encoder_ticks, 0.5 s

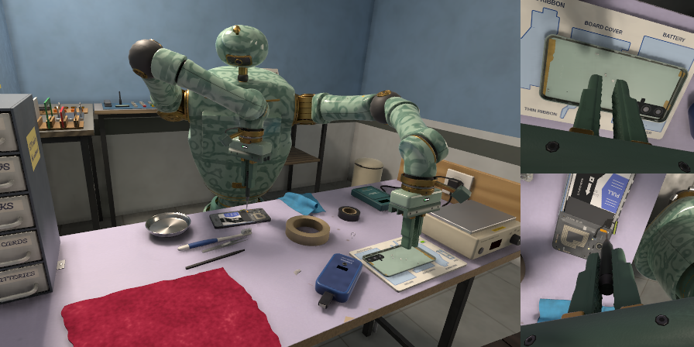R joints 140 6 -113 104 -86 79 -77, 464 15 95, 1 -1 -100, -64 -77 0, 11. L joints 124 37 -121 57 -96 86 14, 703 367 53, 11 3 -99, 40 -92 2, 12. Torso joints 140. Base. Camera 1282 -34 419, -94 9 -34, 8 100 5
3644,2120,759,3231,1074,2947,1173,11,3459,2467,670,2700,954,3029,2211,12,140,0,0,2048

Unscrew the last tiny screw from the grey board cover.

3641,2127,764,3234,1068,2953,463,0,3463,2468,670,2702,953,3031,2211,12,139,0,0,2048
